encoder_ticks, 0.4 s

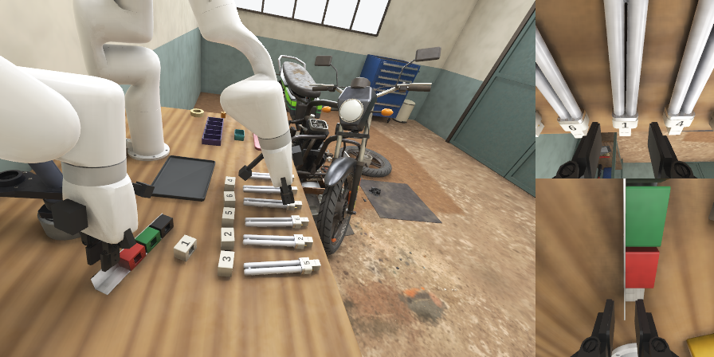R joints 34 -32 45 169 31 51 -16, 121 -124 64, -8 -16 -98, 91 -41 0, 21. L joints 60 14 -30 141 -24 9 -127, 481 89 60, 37 -2 -93, 5 100 0, 48. Camera 317 -411 442, 17 81 -56, 98 -10 16
2439,1679,2557,3965,2400,2631,1864,21,2728,2210,1712,3649,1774,2146,598,48

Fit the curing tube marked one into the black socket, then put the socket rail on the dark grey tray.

2416,1771,2602,3986,2408,2517,1872,21,2696,2279,1736,3634,1787,2090,596,48
